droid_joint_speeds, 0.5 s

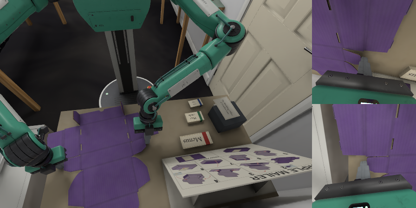R joints 74 40 -94 74 82 -74 23, 679 -308 12, 0 -1 -100, -21 98 -1, 0. L joints 80 23 -105 90 60 -60 76, 651 48 25, 34 -9 -94, 4 100 -8, 0. Torso joints 657. Base. Camera 887 5 670, -53 16 -83, 22 98 4

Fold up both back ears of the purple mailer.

[0.00, 0.00, 0.00, 0.00, 0.00, 0.00, 0.00, 1.00, -0.08, 0.10, 0.20, -0.03, 0.36, 0.29, -0.06, 1.00, 0.002, 0.000, 0.000, -0.002]
